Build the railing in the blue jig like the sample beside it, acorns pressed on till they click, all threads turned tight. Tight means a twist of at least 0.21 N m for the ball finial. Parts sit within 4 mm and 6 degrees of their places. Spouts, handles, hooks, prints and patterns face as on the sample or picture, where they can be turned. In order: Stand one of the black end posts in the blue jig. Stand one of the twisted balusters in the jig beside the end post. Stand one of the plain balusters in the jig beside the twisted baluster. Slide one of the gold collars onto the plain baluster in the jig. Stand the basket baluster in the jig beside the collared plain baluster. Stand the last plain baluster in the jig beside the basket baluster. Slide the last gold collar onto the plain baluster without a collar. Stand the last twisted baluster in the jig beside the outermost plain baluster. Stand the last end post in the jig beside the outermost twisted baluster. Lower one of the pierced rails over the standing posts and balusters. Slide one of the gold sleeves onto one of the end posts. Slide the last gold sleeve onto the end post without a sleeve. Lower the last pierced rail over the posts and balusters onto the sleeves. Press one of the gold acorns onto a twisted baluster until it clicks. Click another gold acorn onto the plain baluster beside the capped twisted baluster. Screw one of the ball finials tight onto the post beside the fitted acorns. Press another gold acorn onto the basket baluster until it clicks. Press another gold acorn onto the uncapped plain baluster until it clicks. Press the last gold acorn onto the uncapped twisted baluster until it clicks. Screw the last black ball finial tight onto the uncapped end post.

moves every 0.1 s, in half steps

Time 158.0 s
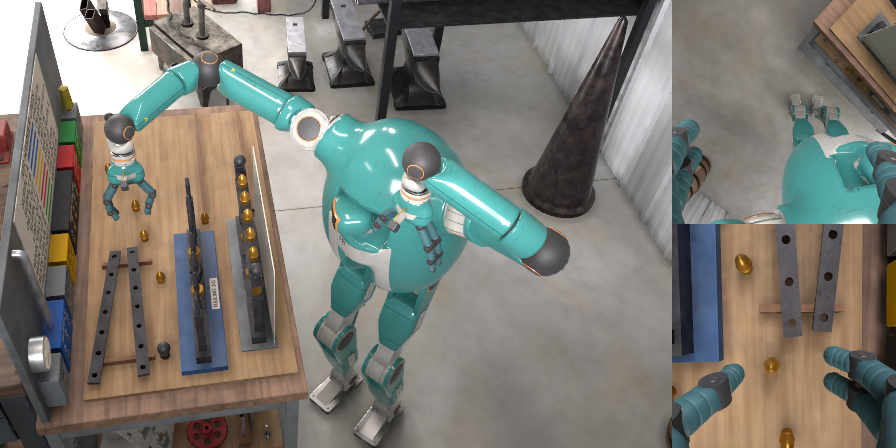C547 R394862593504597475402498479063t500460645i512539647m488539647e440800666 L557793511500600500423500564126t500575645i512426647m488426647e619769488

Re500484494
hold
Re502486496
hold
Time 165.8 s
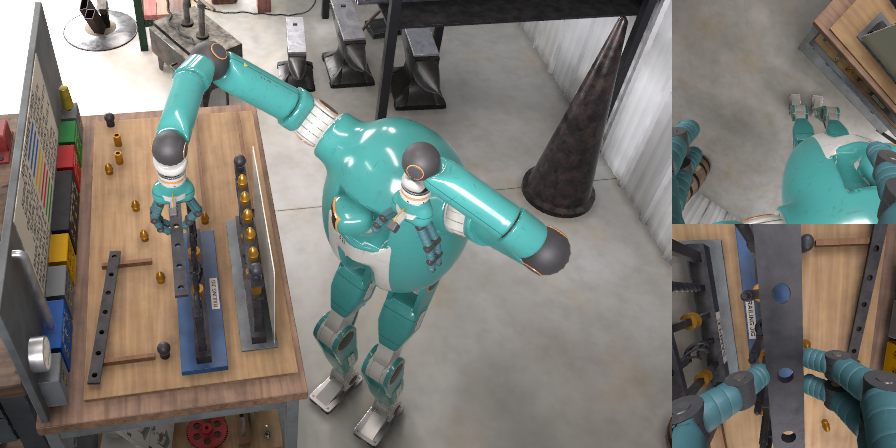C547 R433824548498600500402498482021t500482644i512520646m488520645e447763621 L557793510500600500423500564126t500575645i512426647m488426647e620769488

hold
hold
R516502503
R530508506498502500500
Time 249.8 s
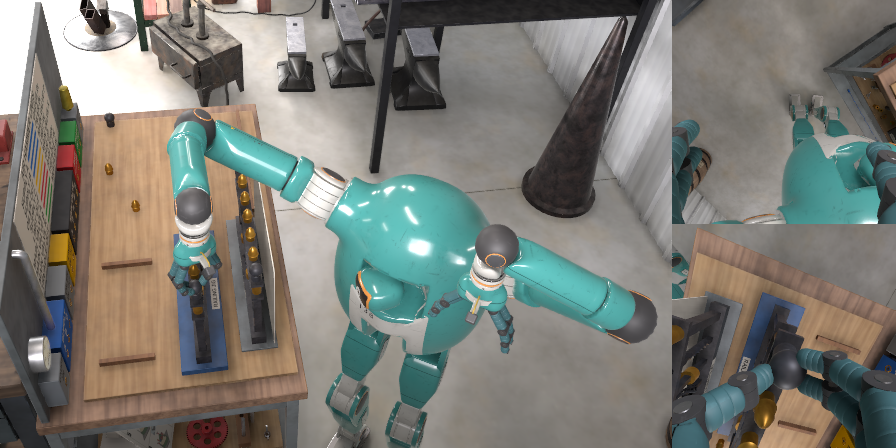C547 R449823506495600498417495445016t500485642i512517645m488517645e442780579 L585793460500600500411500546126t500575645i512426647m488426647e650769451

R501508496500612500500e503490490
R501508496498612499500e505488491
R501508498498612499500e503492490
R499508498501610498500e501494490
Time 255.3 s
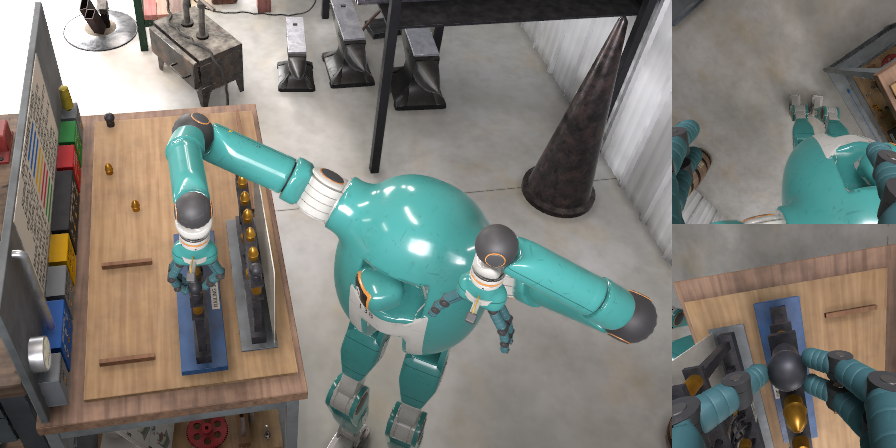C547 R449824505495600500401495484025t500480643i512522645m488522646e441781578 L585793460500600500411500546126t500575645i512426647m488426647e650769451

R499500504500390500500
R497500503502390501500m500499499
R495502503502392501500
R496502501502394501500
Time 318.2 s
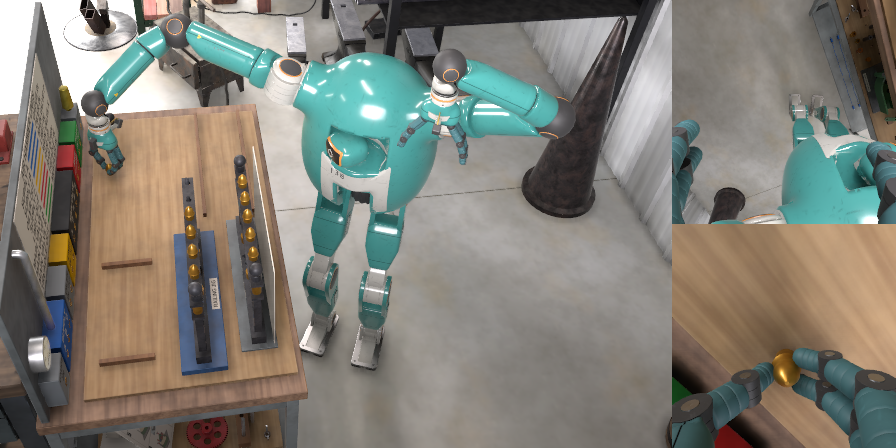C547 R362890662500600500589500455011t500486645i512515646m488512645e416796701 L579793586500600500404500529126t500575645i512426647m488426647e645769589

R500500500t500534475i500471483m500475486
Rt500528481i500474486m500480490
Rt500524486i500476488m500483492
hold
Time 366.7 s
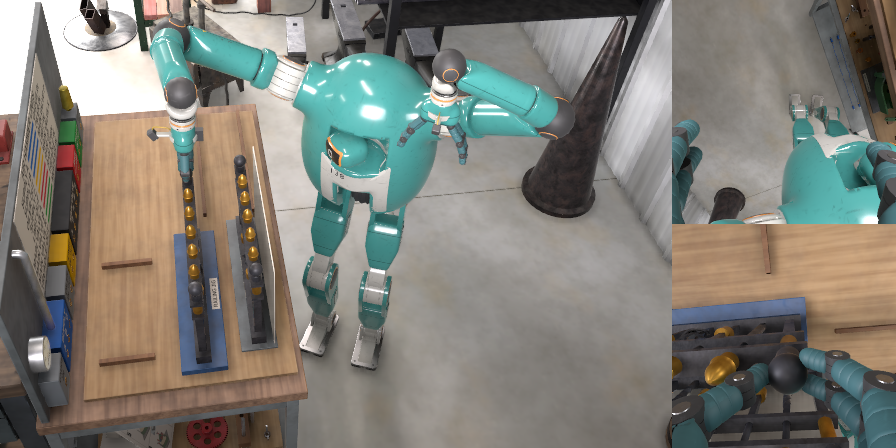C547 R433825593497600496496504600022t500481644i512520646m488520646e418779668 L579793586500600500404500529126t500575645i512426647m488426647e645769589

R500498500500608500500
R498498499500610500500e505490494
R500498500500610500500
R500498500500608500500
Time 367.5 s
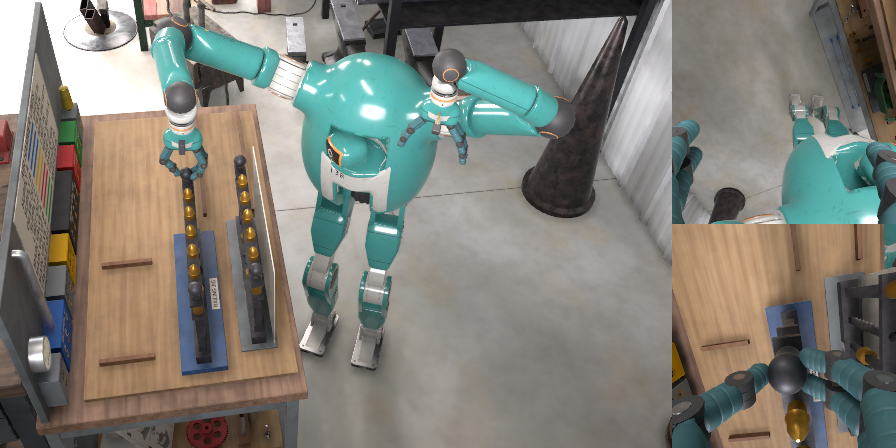C547 R432825594496600503600504496022t500481644i512520646m488520646e420776665 L579793586500600500404500529126t500575645i512426647m488426647e645769589

R501498503500610500500
R501498503500610500500e506490496
R502498501500606500500
R502498501498596499500
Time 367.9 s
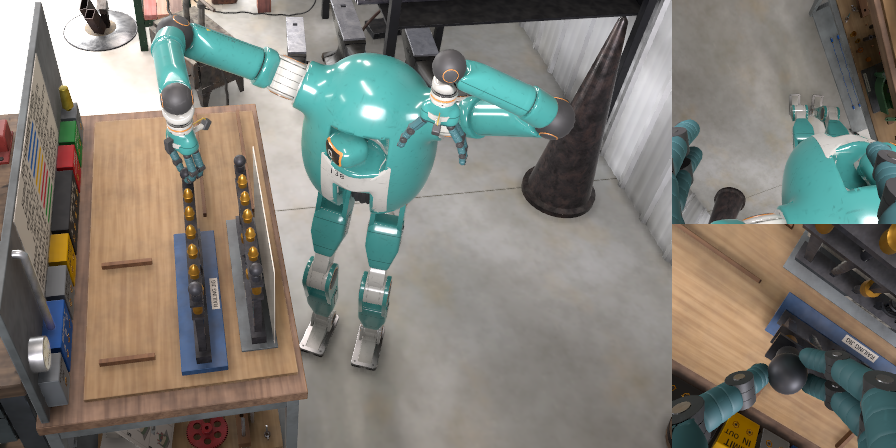C547 R432825594500600506567505426022t500481644i512520646m488520646e420774664 L579793586500600500404500529126t500575645i512426647m488426647e645769589

R500498500498580499500
R500498500498548499500
R500498500500518500500
hold
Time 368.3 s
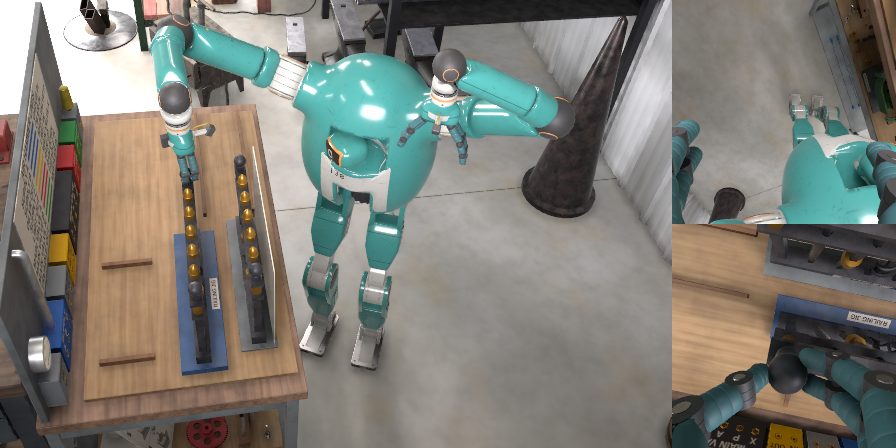C547 R432825594502600506542504409022t500481644i512520646m488520646e420775665 L579793586500600500404500529126t500575645i512426647m488426647e645769589

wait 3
R500496500t500522490
hold
hold
Rt500511496i500490497m500489497
R500494500t500501500i500499500m500499500
Rt500499500i500501500m500501500
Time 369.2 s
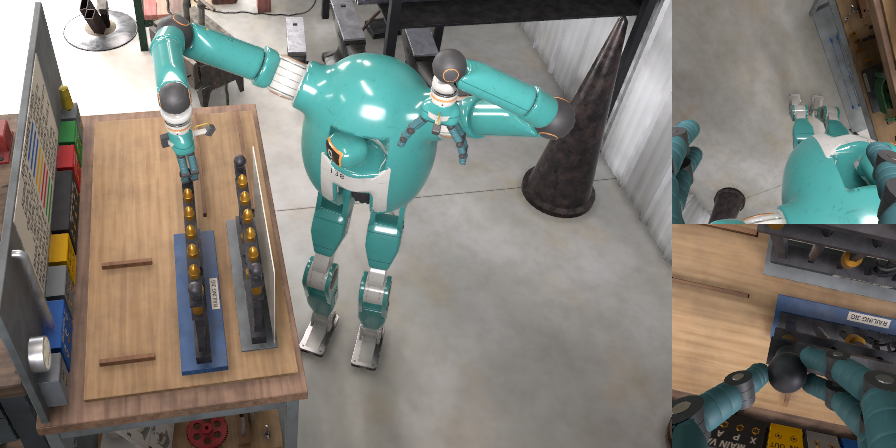C547 R432825594502600506542504409024t500480645i512521647m488522647e420774665 L579793586500600500404500529126t500575645i512426647m488426647e645769589

R500496500500494500500t500498500i500502500m500502500
R500500500500466500500
R500502500500434500500e500500500
R500502500500410500500
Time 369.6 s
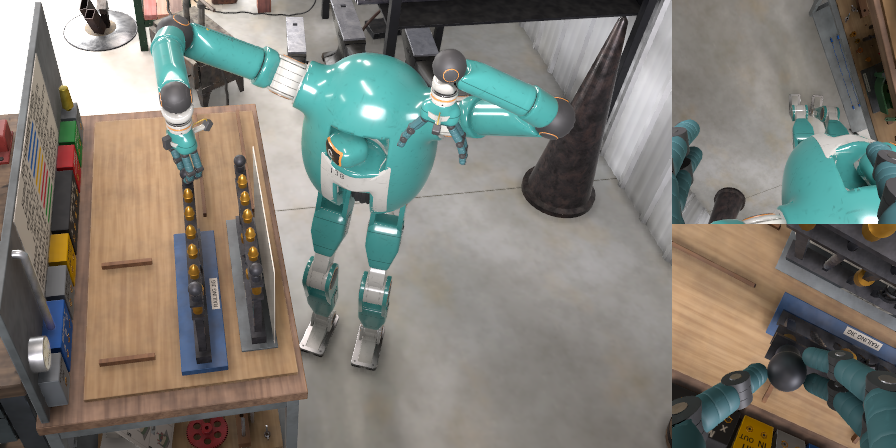C547 R432825594500600505563504423027t500479645i512523647m488523647e420774664 L579793586500600500404500529126t500575645i512426647m488426647e645769589

R498500499500398500500
R498500499502394501500
R501500498502392501500e499502502
R501500498500392500500
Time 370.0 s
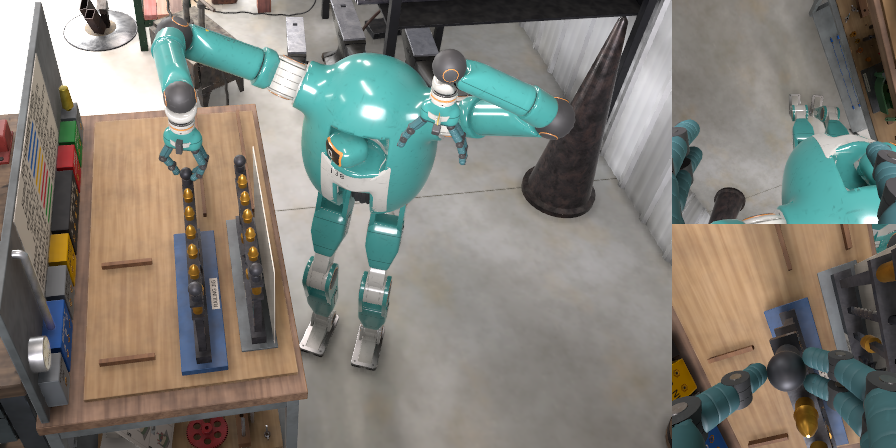C547 R432825594496600504600504501027t500478645i512523647m488523647e420775664 L579793586500600500404500529126t500575645i512426647m488426647e645769589

R501500498500392500500t500499500i500501500
R500498500502390501500
R500500500502390501500e496504507
R501500498500390500500t500499500m500501500
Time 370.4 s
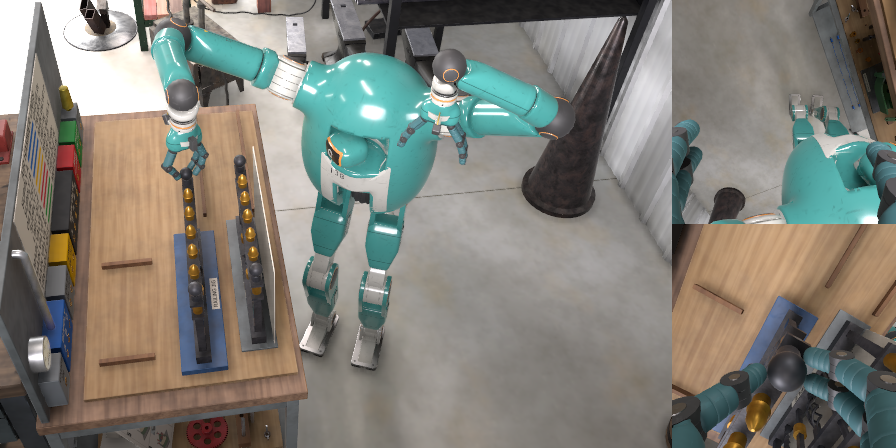C547 R432825593495600499567504574029t500478645i512524647m488523647e419777666 L579793586500600500404500529126t500575645i512426647m488426647e645769589

R503500499500392500500t500499500
R502502501502392501500
R503500499500390500500t500498501
R503500499500390500500i500501500e499502506
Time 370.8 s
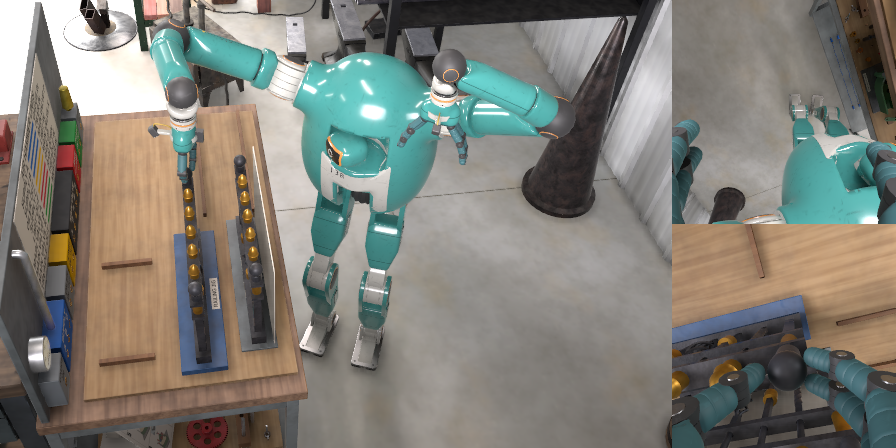C547 R433825593496600496502504600030t500477645i512524647m488524647e418779667 L579793586500600500404500529126t500575645i512426647m488426647e645769589

R502500501502390501500
R501498503502392501500t500499500
R501500503500392500500
R501500503500392500500
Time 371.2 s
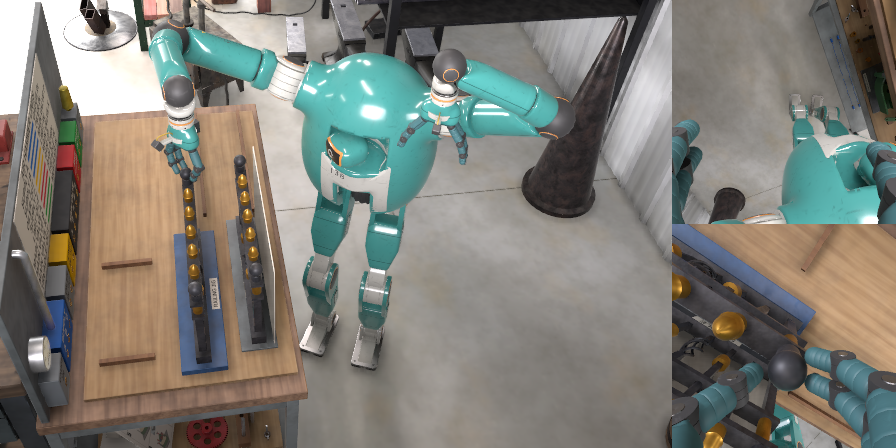C547 R433825594501600494421504562032t500475645i512524647m488524647e417781668 L579793586500600500404500529126t500575645i512426647m488426647e645769589

R499500502502392501500e502498496
R500500500502390501500
R502498501500390500500
R499500502500392500500
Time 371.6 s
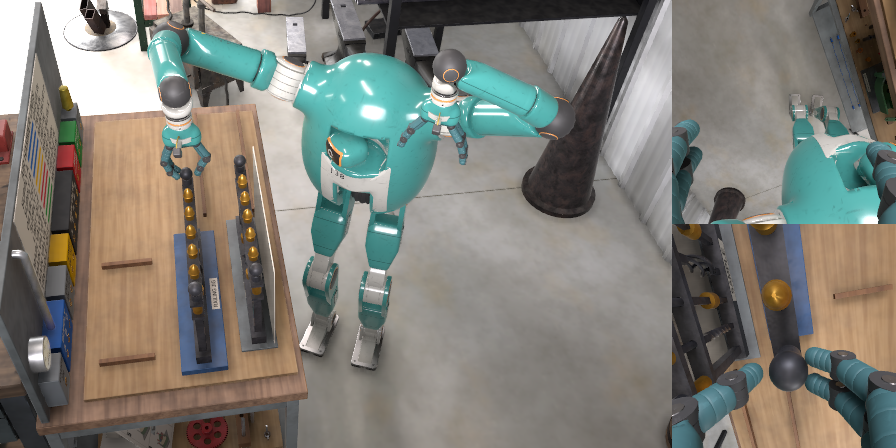C547 R433825594504600497401504484033t500475645i512524647m488524647e417781668 L579793586500600500404500529126t500575645i512426647m488426647e645769589

R496502503502392501500
R499500502502390501500
R500500500501390498500e503498490
R499500502501390498500
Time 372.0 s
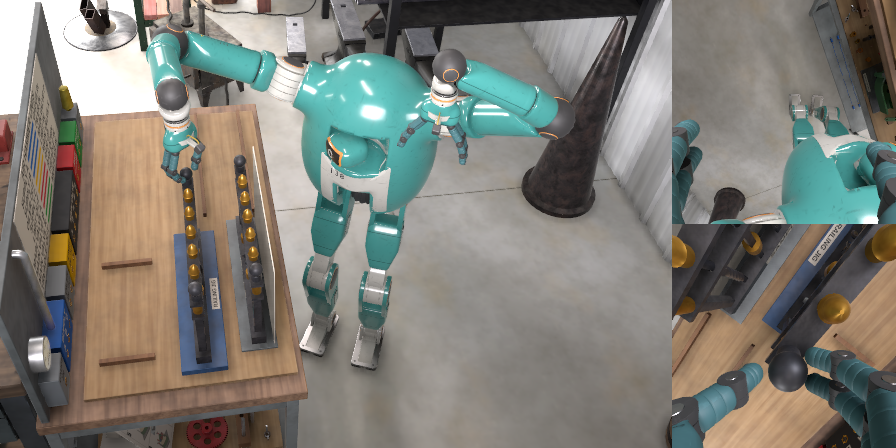C547 R433825594506600501444504417033t500475645i512524647m488524647e417782666 L579793586500600500404500529126t500575645i512426647m488426647e645769589

R497498501500394500500
R498500499502402501500
R498500499502418501500
R500500500500452500500
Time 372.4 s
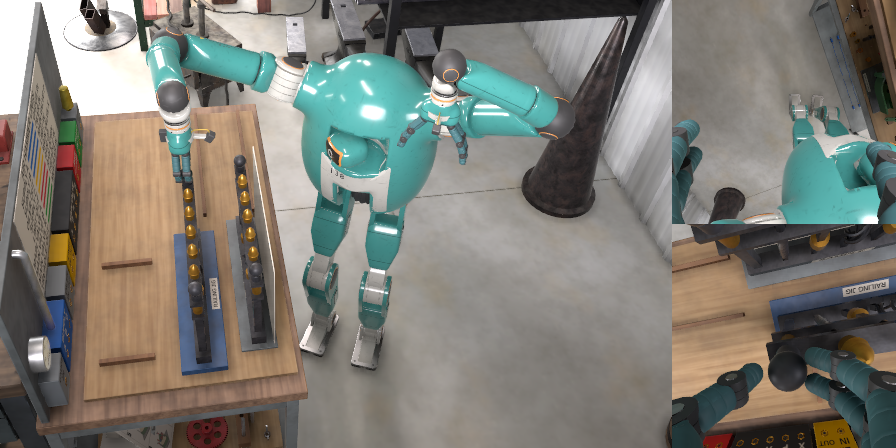C547 R433825594504600505503505400033t500475645i512524647m488524647e417783663 L579793586500600500404500529126t500575645i512426647m488426647e645769589

hold
R500500500500498500500
hold
Rt500504500i500496500m500496500
R500502500t500505500i500495500m500495500
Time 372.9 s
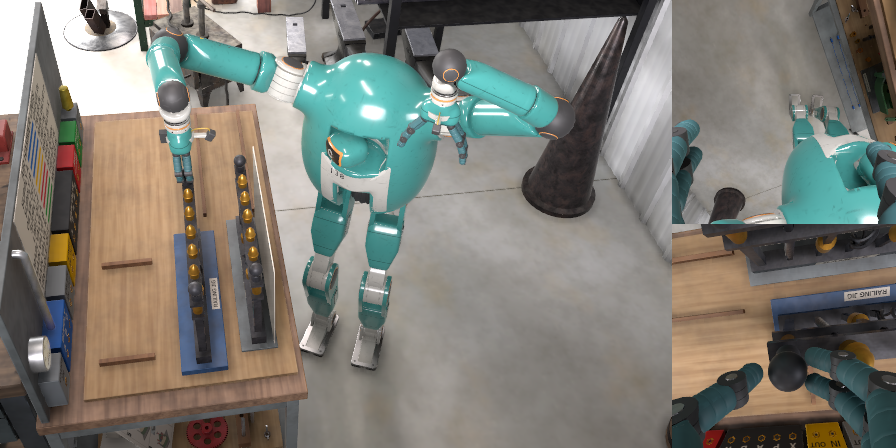C547 R433825594503600505510504401031t500475645i512524647m488524647e417783663 L579793586500600500404500529126t500575645i512426647m488426647e645769589

Ri500495500m500495500
Rt500505500i500499500m500500499
R500502500500506500500t500508498i500493498m500493498
R502502501500532500500t500525488i500480492m500479492
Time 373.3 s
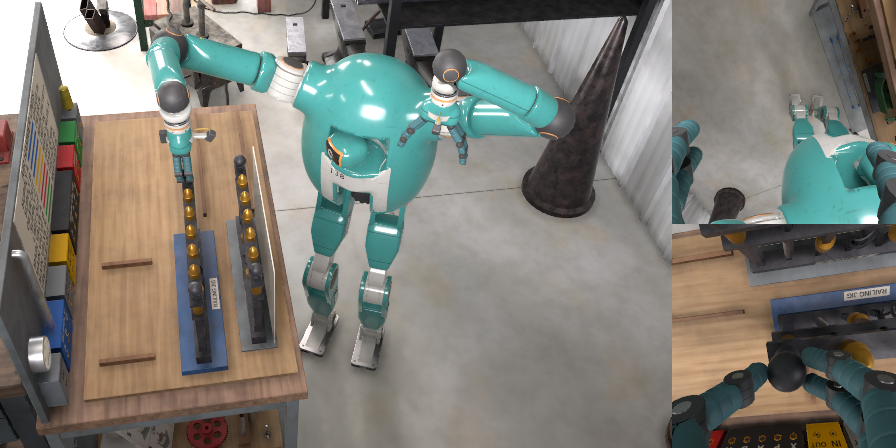C547 R433825594503600505509504400025t500480646i512521647m488522646e417783663 L579793586500600500404500529126t500575645i512426647m488426647e645769589

R502502501500564500500t500538475i500467484m500467484e503494511
R502500501500588500500t500540472i500465482m500465482
R502500501497600501500t500539473m500465482
R500500500497606501500i500465482m500464481
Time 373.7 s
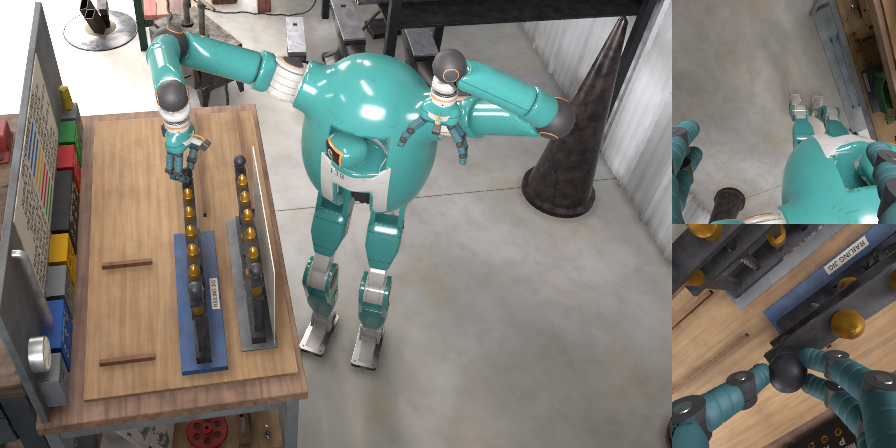C547 R433825594505600502450504413020t500483644i512519646m488520646e417782665 L579793586500600500404500529126t500575645i512426647m488426647e645769589

R501500498500606500500t500539473
R501500498500606500500m500463481e502494510
R501500498498606499500
R501500498498606499500
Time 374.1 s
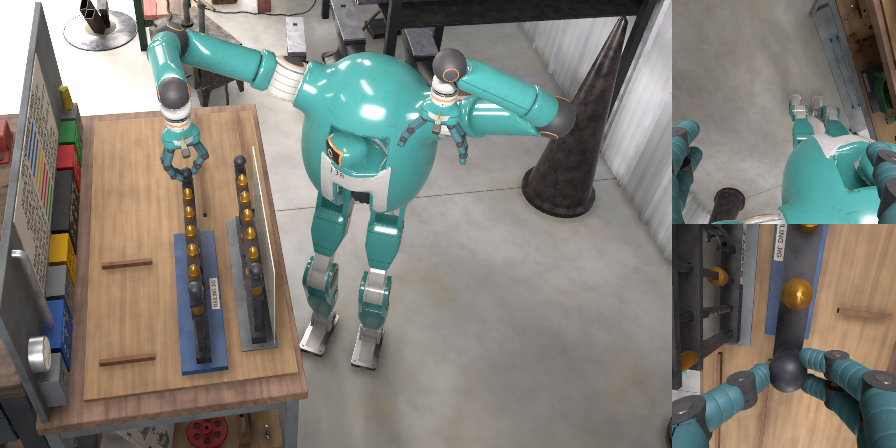C547 R433825594505600498406504465020t500483644i512519646m488520646e417782668 L579793586500600500404500529126t500575645i512426647m488426647e645769589

R501500498500606500500
R501500498500606500500e504492505
R501500498498606499500
R501500498498606499500
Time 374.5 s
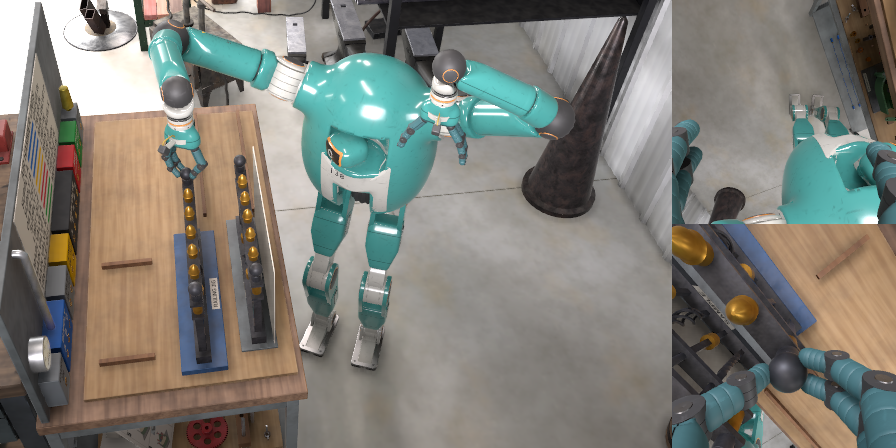C547 R433825594501600495414504552020t500483644i512519646m488520646e417781668 L579793586500600501404500529126t500575645i512426647m488426647e645770588

R499500497500606500500
R499500497500606500500e505490496
R501500498498608499500
R500500500498606499500
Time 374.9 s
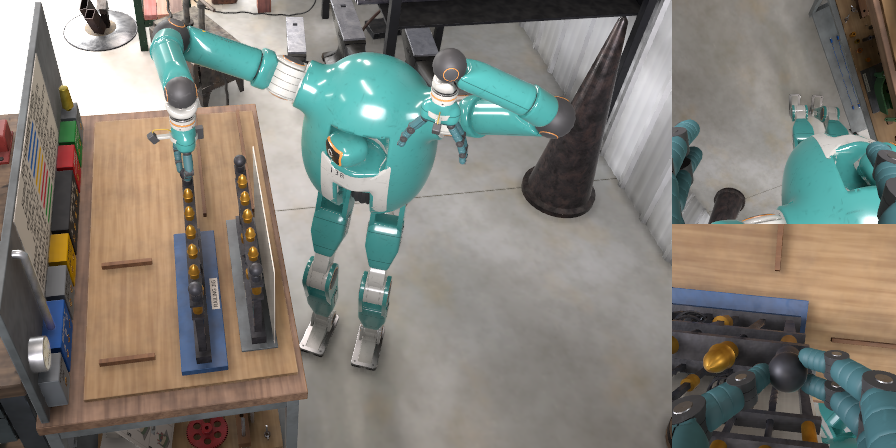C547 R433825593497600495478504597020t500483644i512519646m488520646e418779668 L579793586500600500404500529126t500575645i512426647m488426647e645769589

R498500499498604499500
R498500499500606500500e506490492
R498500499500606500500
R498500499498606499500
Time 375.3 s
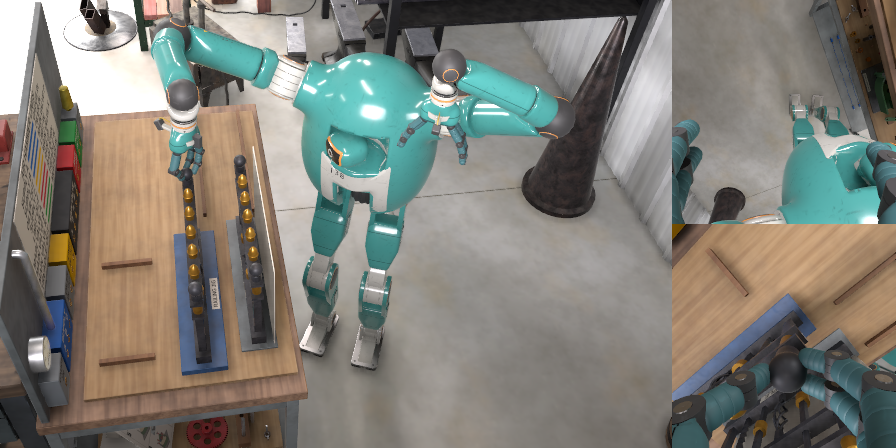C547 R433825593495600498545504589020t500483644i512519646m488520646e419778666 L579793586500600500404500529126t500575645i512426647m488426647e645769589

R498500499498608499500
R500500500498606499500e507488495
R500500500500602500500
R500500500499594502500
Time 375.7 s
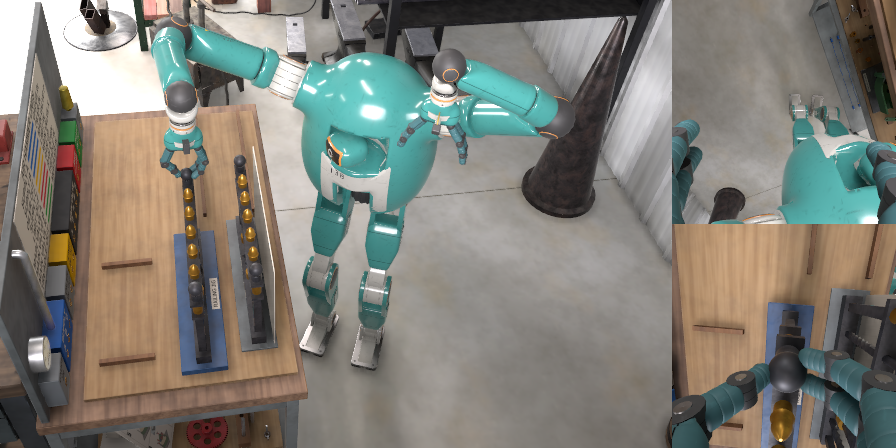C547 R432825594496600502595504530020t500483644i512519646m488520646e420776665 L579793586500600500404500529126t500575645i512426647m488426647e645769589

R500500500499580502500
R500500500498546499500
R500500500500516500500t500539474m500464481
hold
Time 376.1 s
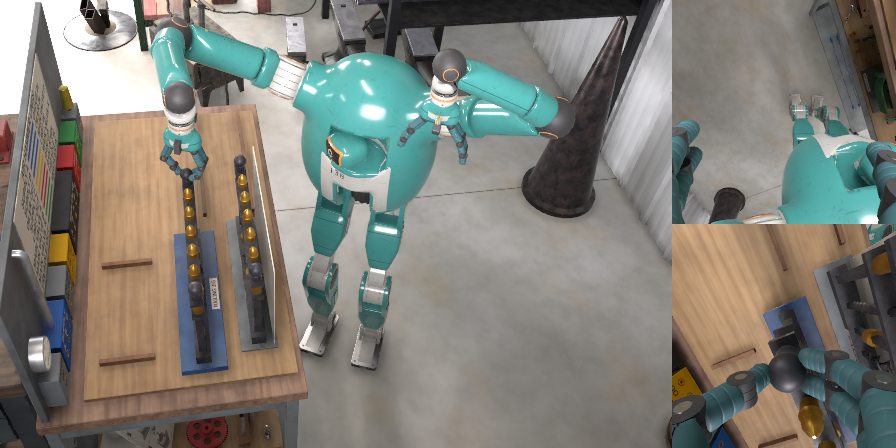C547 R432825594497600504598504483020t500483644i512519646m488520646e420776664 L579793586500600500404500529126t500575645i512426647m488426647e645769589

R500500500500500500500
R500500500500506500500
R500500500500538500500
R500500500500574500500e504492500
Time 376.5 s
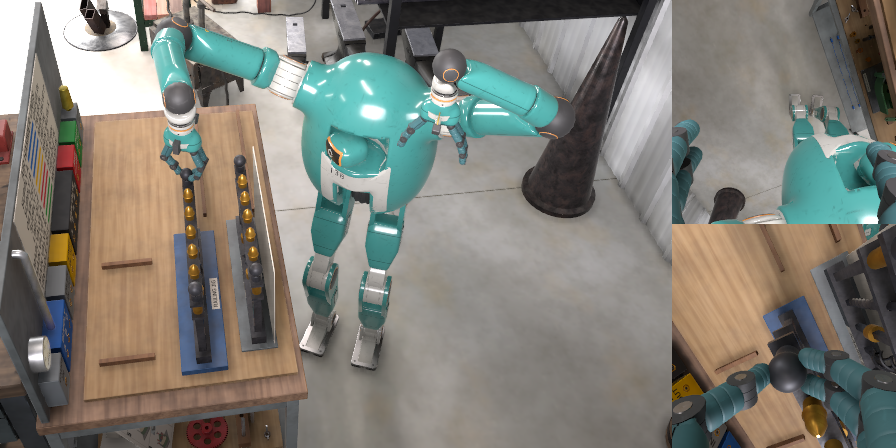C547 R432825594497600505596504471020t500483644i512519646m488520646e420776664 L579793586500600500404500529126t500575645i512426647m488426647e645769589

R499500502497590501500
R502500501499586502500
R500500500500554500500
hold
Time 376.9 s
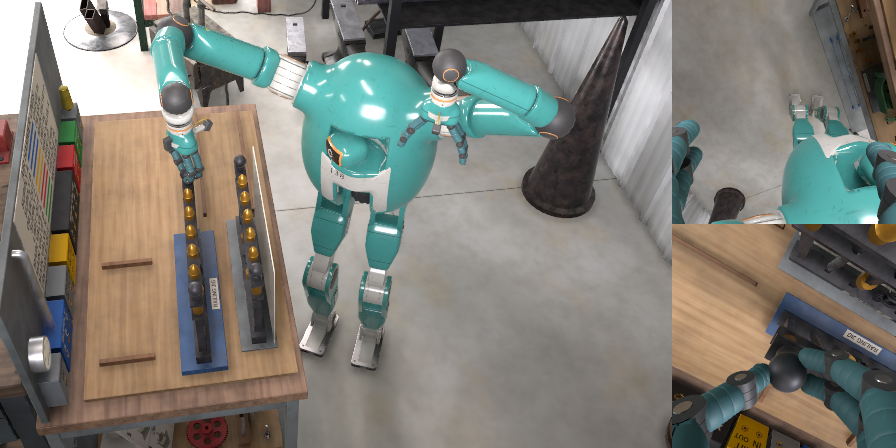C547 R432825594500600506567504426020t500483644i512519646m488520646e420775664 L579793586500600500404500529126t500575645i512426647m488426647e645769589

R500500500
Rt500538475
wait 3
R500502500
hold
hold
Rt500521490i500481493m500480493
R500500500t500499500i500499500m500499500
Rt500499500i500501500m500501500
R500500500500496500500t500498500i500503500m500503500
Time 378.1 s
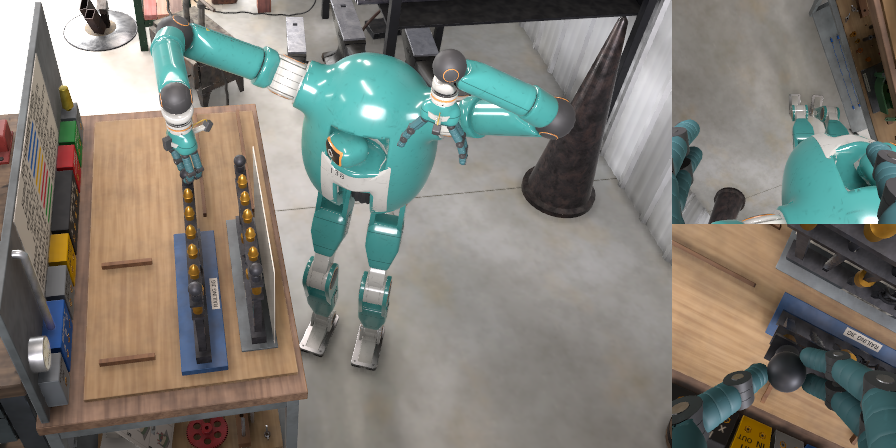C547 R432825594500600505565504424025t500480644i512521646m488522647e420775664 L579793586500600500404500529126t500575645i512426647m488426647e645769589

R500500500500468500500t500499500
R498500499500438500500
R498500499500416500500e500500500
R501500498502404501500
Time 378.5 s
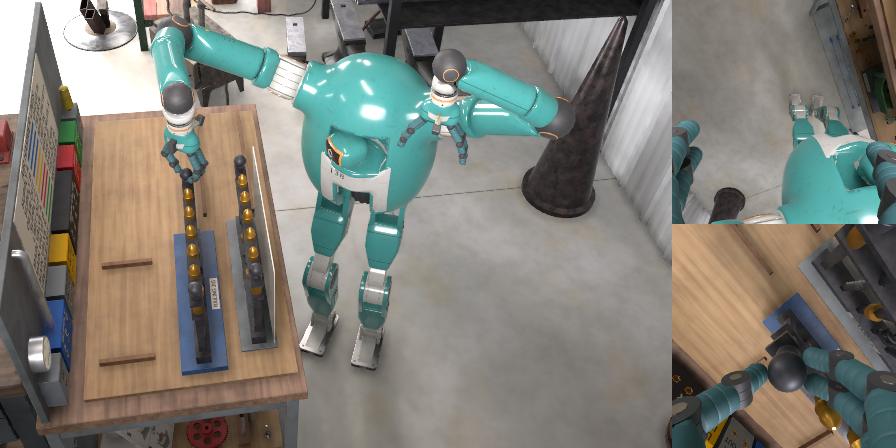C547 R432825594498600505593504464027t500479644i512523646m488523646e420775664 L579793586500600500404500529126t500575645i512426647m488426647e645769589

R501500498502398501500
R501500498500398500500
R501500498500398500500
R501500498500398500500e498502508
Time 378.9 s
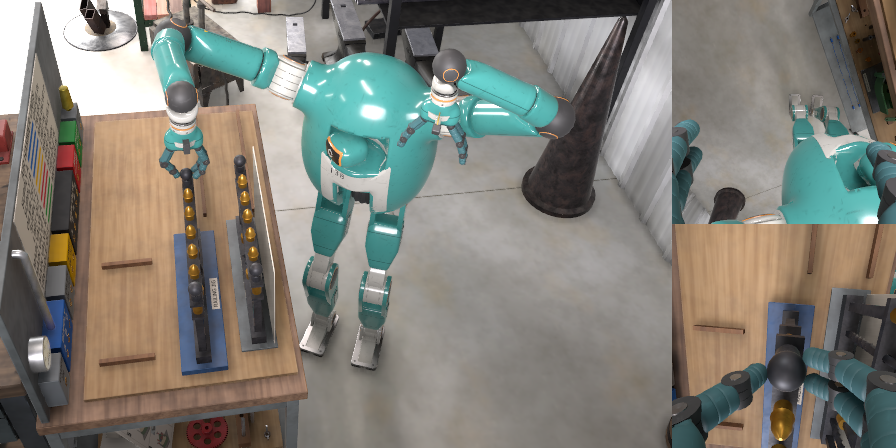C547 R432825594495600502592504539027t500479644i512523646m488523646e419777665 L579793586500600500404500529126t500575645i512426647m488426647e645769589

R501500498500398500500
R503500499502398501500
R503500499502398501500
R500500500500400500500
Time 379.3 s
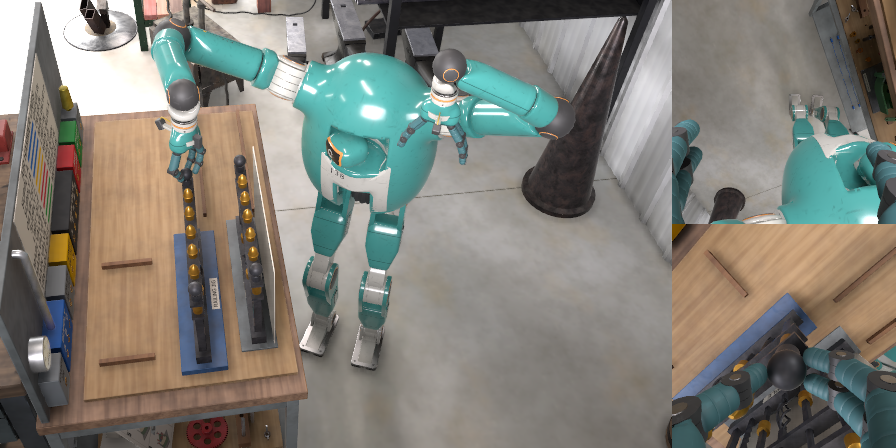C547 R433825593495600498539504592027t500479644i512523646m488523646e418778666 L579793586500600500404500529126t500575645i512426647m488426647e645769589

R500500500500408500500e497504510
R502500501500424500500
R502500501500456500500
hold
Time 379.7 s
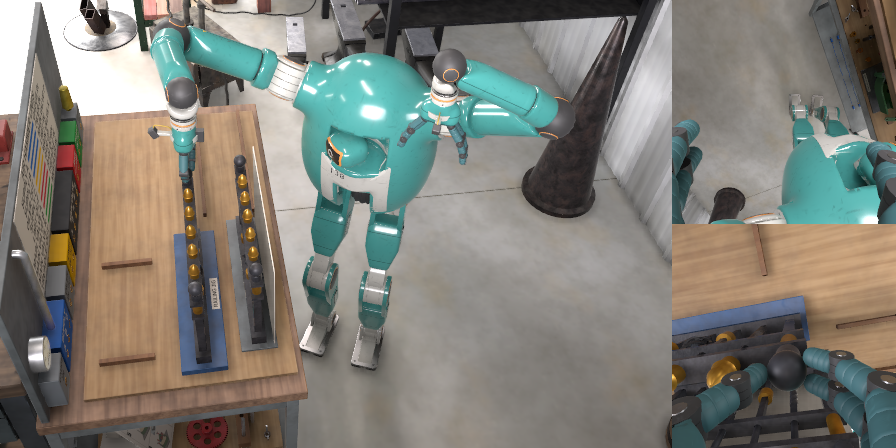C547 R433825593497600495495504600027t500479644i512523646m488523646e418779668 L579793586500600500404500529126t500575645i512426647m488426647e645769589

R500500500500498500500
hold
Rt500501501i500496500m500496500
R500504500t500502501m500495500
R498508499t500503501i500501500
Rt500507498i500494498m500495498
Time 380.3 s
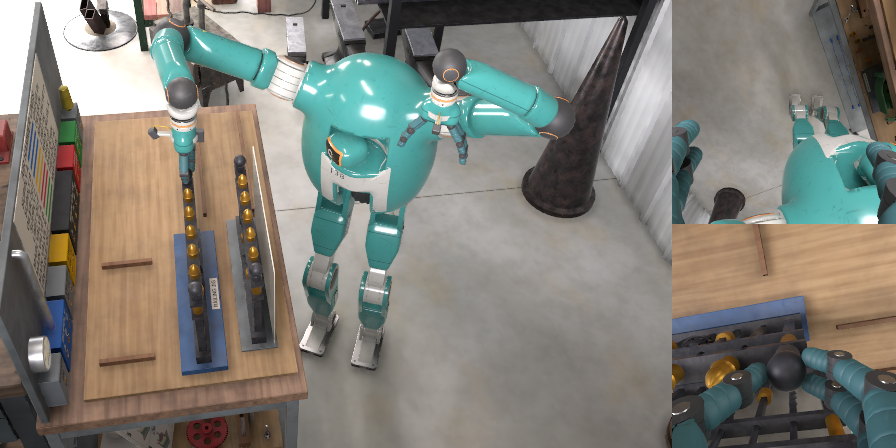C547 R433826593497600495495505600025t500479646i512522647m488521647e418779668 L579793586500600500404500529126t500575645i512426647m488426647e645769589

R500504500500506500500t500525488i500480492m500481492
R500502500500538500500t500537476i500468485m500470485
R498500499500574500500t500532482i500473489m500475489
R497498501500590500500t500530483m500476490
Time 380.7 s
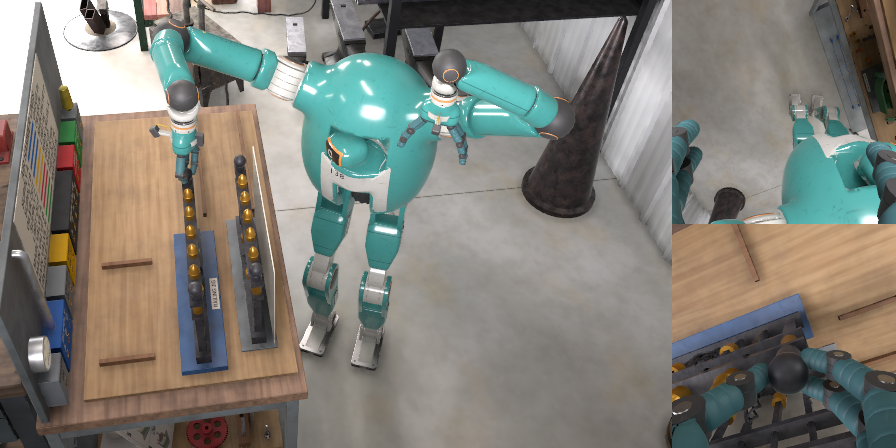C547 R433827593496600496514504599020t500482644i512520645m488519645e418779667 L579793586500600500404500529126t500575645i512426647m488426647e645769589

R499498502500586500500t500529484e506488496
R499498502500554500500t500531482i500472488m500475489
R500498500500520500500t500535478i500469486m500472487
Rt500532482i500472488m500475489
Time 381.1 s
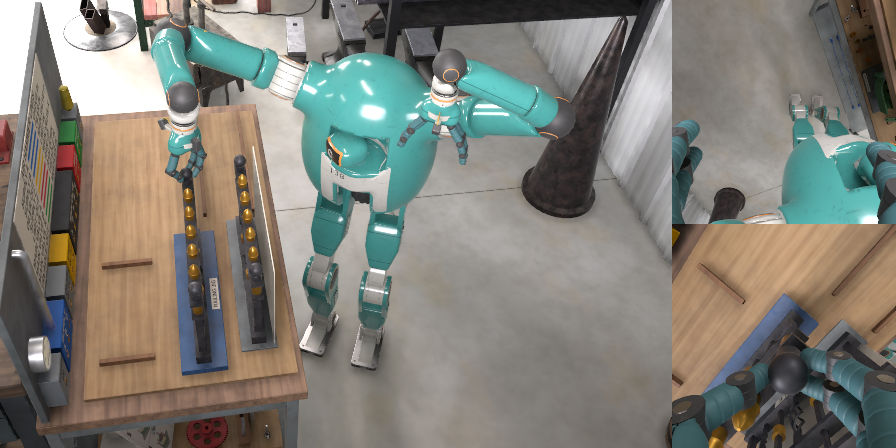C547 R432827593495600499560504580020t500482644i512520646m488518645e419778666 L579793586500600500404500529126t500575645i512426647m488426647e645769589

Rt500529484i500474489m500477490
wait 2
R501496503
hold
Rt500532482i500472488m500475489
Rt500535478i500469486m500472487
Rt500532482i500472488m500475489
Rt500535479i500469486m500472487
R500496500500522500500t500540472i500464482m500467483
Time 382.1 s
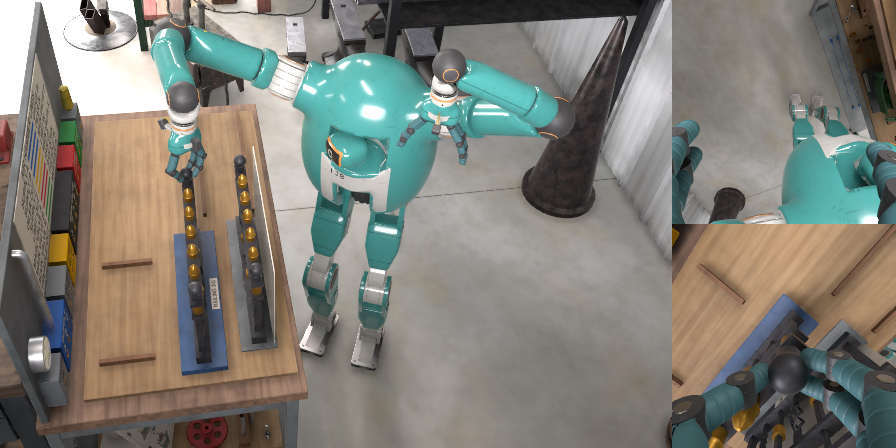C547 R432827593495600499561504579020t500482644i512520646m488518645e419778666 L579793586500600500404500529126t500575645i512426647m488426647e645769589

R499496502500558500500
R501496503498584499500t500538475i500466484m500469485
R501494503498592499500t500534480i500470487m500473488
R501494503500572500500t500531482i500472488m500475489
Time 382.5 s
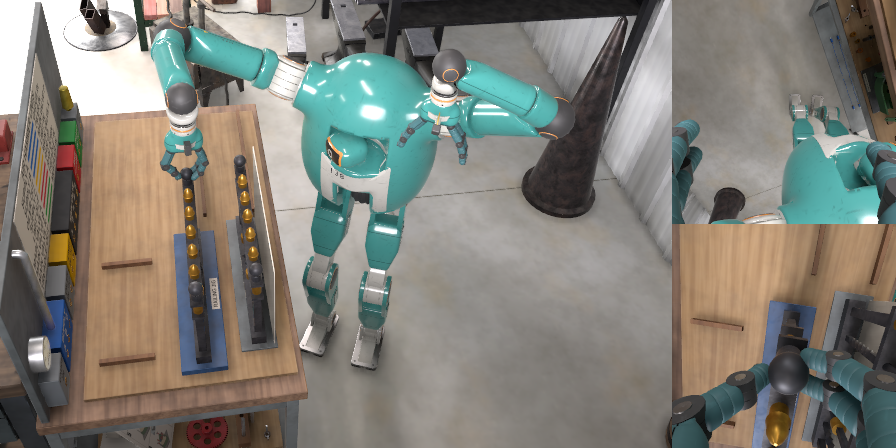C547 R432827594495600502595504531020t500482644i512520646m488518646e419777665 L579793586500600500404500529126t500575645i512426647m488426647e645769589

R502496501500534500500
R502496501t500535479i500469486m500471487
Rt500538475i500466483m500468484
R500496500500500500500t500540473i500464482m500467483
R500496500500522500500e506488501
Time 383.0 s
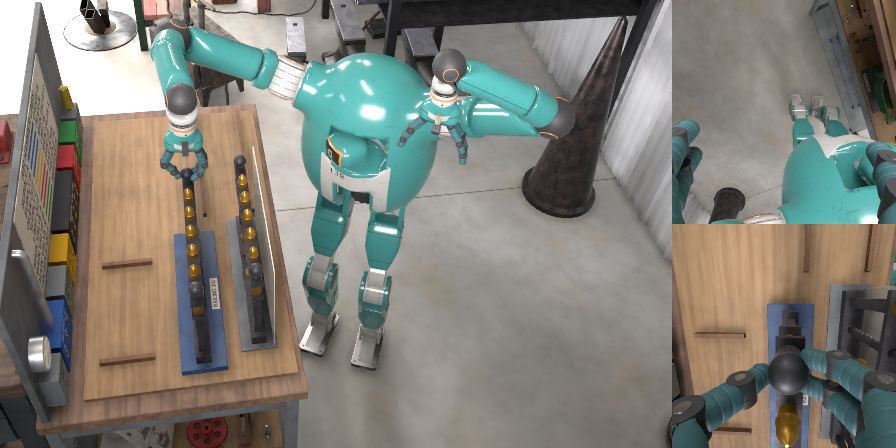C547 R432827594495600502597504523020t500482644i512520646m488518646e419777665 L579793586500600500404500529126t500575645i512426647m488426647e645769589

R501496503500558500500
R501496503498584499500
R501496503498592499500
R501496503500572500500t500536477i500467485m500470486
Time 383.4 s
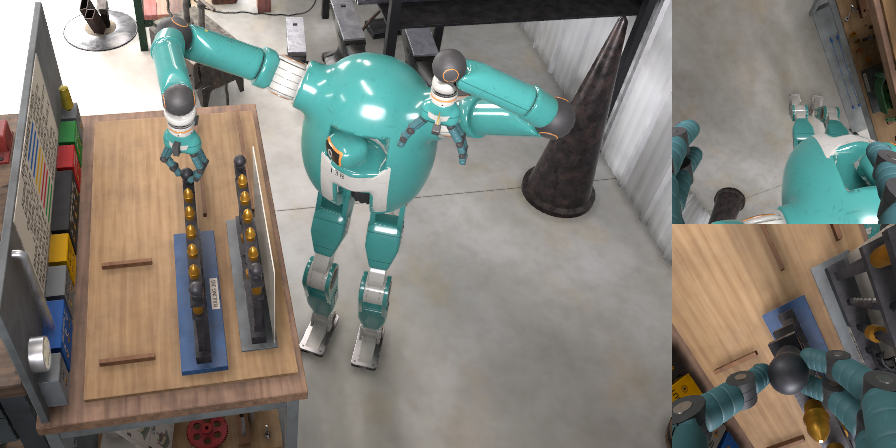C547 R432827594498600504595504469019t500483644i512520646m488518646e420776665 L579793586500600500404500529126t500575645i512426647m488426647e645769589

R502494501500536500500t500539473i500464482m500467483
hold
hold
R502496501500546500500
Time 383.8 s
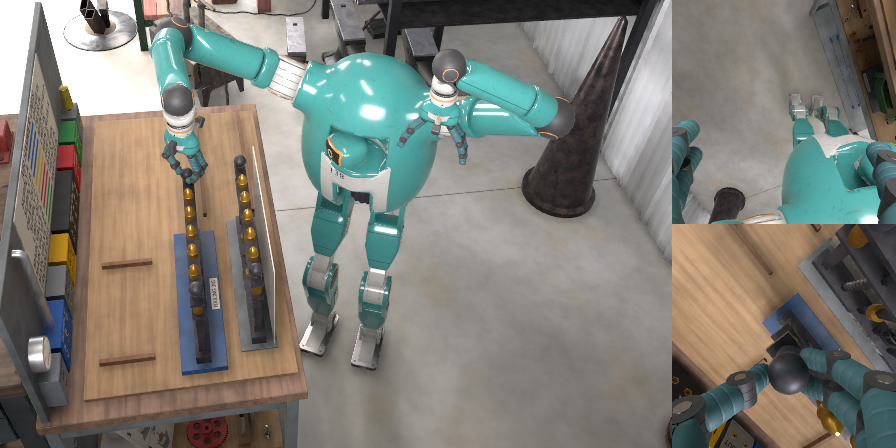C547 R432827594498600505589504455019t500482644i512520646m488518646e420776664 L579793586500600500404500529126t500575645i512426647m488426647e645769589

R502496501500582500500
R502494501499562502500
hold
hold
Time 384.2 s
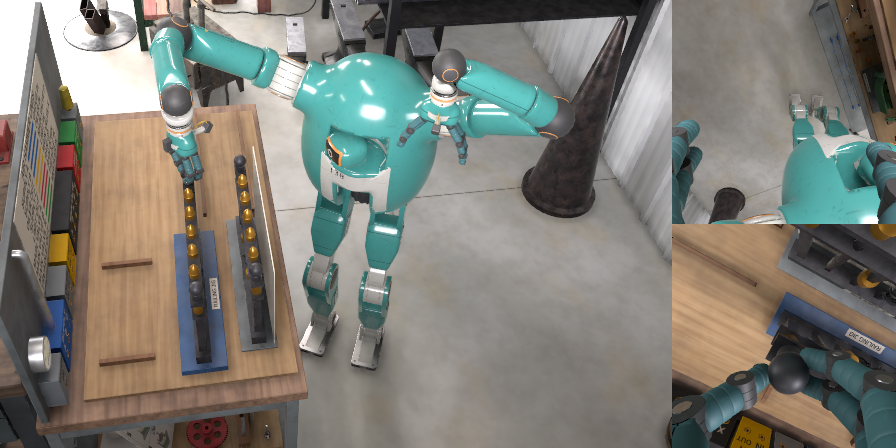C547 R432827594500600506565504424019t500483644i512520646m488518646e420776664 L579793586500600500404500529126t500575645i512426647m488426647e645769589

hold
Rt500522489i500481493m500483493
Rt500500499i500499500m500499500
Rt500499500i500501500m500501500
Rt500498500i500502500m500502500
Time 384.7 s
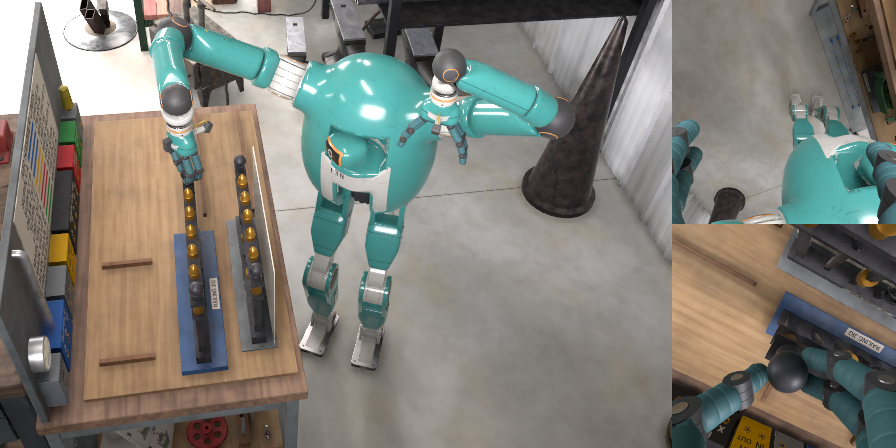C547 R432826594500600505565504424025t500479644i512522647m488520646e420775664 L579793586500600500404500529126t500575645i512426647m488426647e645769589

Rt500498500i500503500m500503500
hold
Ri500501499m500501499
Ri500500499
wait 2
